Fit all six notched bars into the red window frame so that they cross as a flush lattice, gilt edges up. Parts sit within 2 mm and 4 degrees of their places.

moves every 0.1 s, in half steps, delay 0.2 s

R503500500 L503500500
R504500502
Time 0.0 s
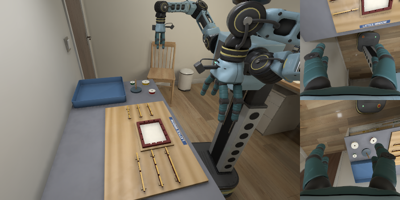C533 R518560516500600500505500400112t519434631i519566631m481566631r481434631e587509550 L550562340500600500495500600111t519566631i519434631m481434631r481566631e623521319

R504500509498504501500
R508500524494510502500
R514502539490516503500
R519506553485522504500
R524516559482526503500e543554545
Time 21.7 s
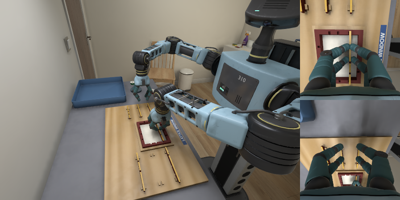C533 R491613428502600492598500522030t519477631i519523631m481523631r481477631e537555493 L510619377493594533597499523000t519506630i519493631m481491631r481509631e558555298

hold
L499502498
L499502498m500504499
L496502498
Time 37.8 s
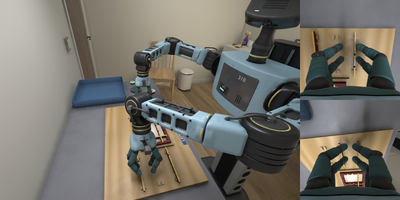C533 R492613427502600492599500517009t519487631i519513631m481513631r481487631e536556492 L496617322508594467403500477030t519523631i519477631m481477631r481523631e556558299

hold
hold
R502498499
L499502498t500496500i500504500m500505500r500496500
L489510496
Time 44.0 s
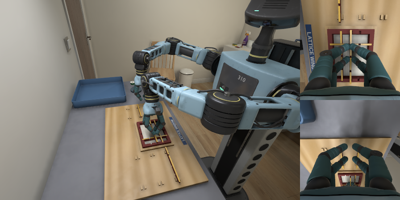C533 R491613429502600492597500522009t519487631i519513631m481513631r481487631e538557493 L506618368508594467403500478000t519505631i519492631m481493632r481510631e547559325

hold
hold
L502502499
L502506496
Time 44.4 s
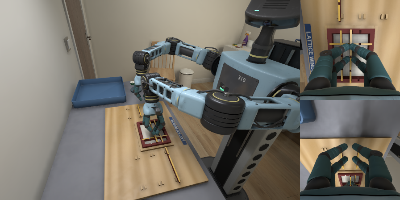C533 R491613429502600492597500522009t519487631i519513631m481513631r481487631e538557493 L505619368508594467403500477000t519505631i519492631m481493632r481510632e547560325

L502506496
L500504497
hold
L498504497
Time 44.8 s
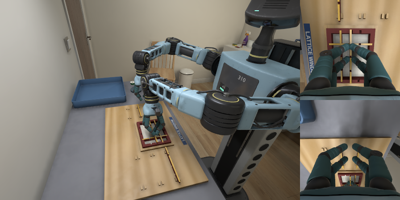C533 R491613429502600492597500522009t519487631i519513631m481513631r481487631e538557493 L505620368508594467403500477000t519505631i519492631m481493631r481510632e547560325

hold
L498504497
L498504497
hold
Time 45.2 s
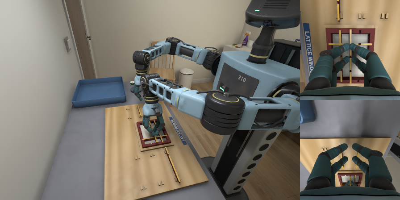C533 R491613429502600492597500522009t519487631i519513631m481513631r481487631e538557493 L505620368508594467403500477000t519505631i519492631m481493631r481510631e547560325

Lt500495497i500509496m500512495r500489495
L503500498t500488493i500520489m500523487r500478488
L506500498t500481488i500529481m500532478r500469480
L508500497t500482489m500531479
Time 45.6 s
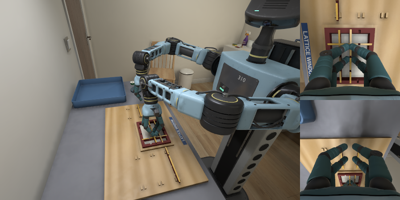C533 R491613429502600492597500522009t519487631i519513631m481513631r481487631e538557493 L504621368508594467403500477000t519505630i519493630m481493631r481510631e547560326

Li500528482
L509502498
hold
hold
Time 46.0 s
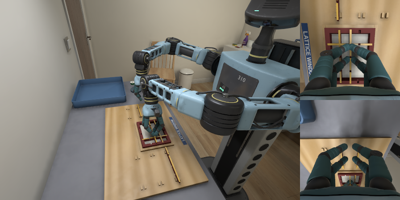C533 R491613429502600492597500522009t519487631i519513631m481513631r481487631e538557493 L505621368508594467403500478000t519504630i519494630m481494631r481509631e547560325

hold
Rt500494500i500506500m500506500r500494500 L506502498t500486493i500522488m500524486r500476487
Rt500490500i500510500m500510500r500490500 L503502498t500495498i500508497m500509496r500491497
Lt500501500i500499500m500499500r500501500e499496506
Lt500503500i500497500m500497500r500503500
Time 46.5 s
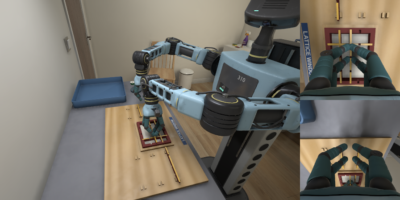C533 R491613429502600492597500522012t519486631i519514631m481514631r481486631e538557493 L505621368507594466403500478000t519504630i519494630m481494631r481509631e547560325

L502496496t500504499i500497499m500495499r500504499
L502490499
L502484499t500503500m500496500r500501500
R503500498 L503478498t500503501i500498500r500499500
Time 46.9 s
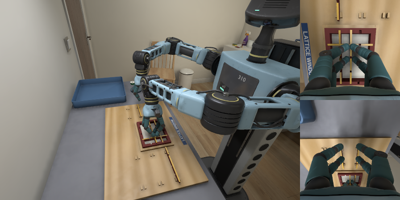C533 R491613429502600492597500522029t519477631i519522631m481523631r481477631e538557493 L505621368508594466403500477000t519507630i519491630m481491631r481513631e547560325

R508502491510500503500 L507470482503500500500t500503501i500497501
R514504482525500507500 L511462462508500501500
R523510468546500511500 L520462423516500505500t500502501m500499500
R531514457561500515500 L528466387525500507500
